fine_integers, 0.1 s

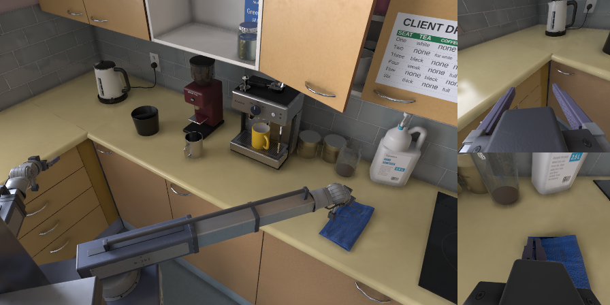R 241 -1069 934, 41 -59 -69, -83 -56 0, 4. L 680 170 991, 89 0 -46, 0 -100 0, 80. Camera -498 -420 1906, 75 -15 -65, -20 -98 0
24111,-106919,93358,22954,-12143,9780,367,67975,17012,99090,-26809,41,-16340,8000

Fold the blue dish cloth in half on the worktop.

24174,-106802,93149,23050,-12170,9714,1884,67970,17015,99089,-26802,39,-16350,8000
